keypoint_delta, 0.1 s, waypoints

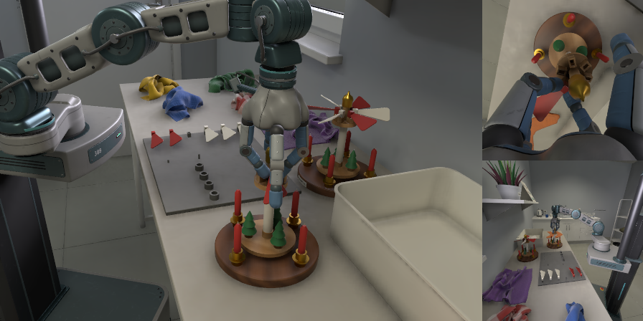R 65 354 662, 1 100 2, 100 -1 0, 7, tips 0 -12 157, 97 0 156, 0 14 157, -97 0 156. Base. Camera 563, 1 45 89, 100 -3 0

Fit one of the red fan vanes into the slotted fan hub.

R500500500507500500493500500t500502499i500500500m500497498 B500500500
